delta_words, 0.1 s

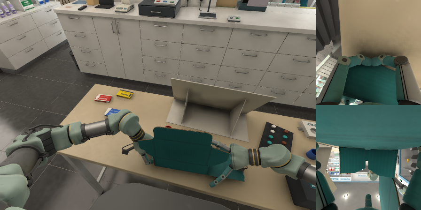R 202 598 297, -87 42 27, -46 -46 -76, 142, tips 0 -109 127, 95 55 129, -95 55 129. L -7 656 309, 47 85 -21, -56 48 67, 9, tips 0 13 130, 5 4 131, -13 -12 133. Base. Camera 668, 0 71 70, 100 0 0

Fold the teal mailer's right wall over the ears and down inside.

R right 26 up 11 near 7 tipaway 0t500499499i501501499m500500500 L down 1 tipaway 0 close 9t500499498i488496494m508509492 B500500500
